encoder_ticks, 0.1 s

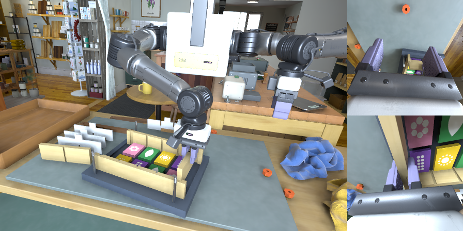R joints 86 1 -107 67 -87 73 -105, 572 57 110, 0 0 -100, -17 -98 0, 13. L joints 101 61 -101 116 94 -86 -45, 460 300 250, 0 0 -100, 98 -17 0, 77. Torso joints 531. Base. Camera 1085 98 454, -91 -17 -39, -21 98 6
3028,2065,836,2806,1062,2882,857,13,3198,2741,894,3370,3117,1070,1531,77,531,0,0,2048

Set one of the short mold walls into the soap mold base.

3023,2063,834,2802,1059,2878,855,7,3198,2741,894,3370,3117,1070,1531,77,531,0,0,2048
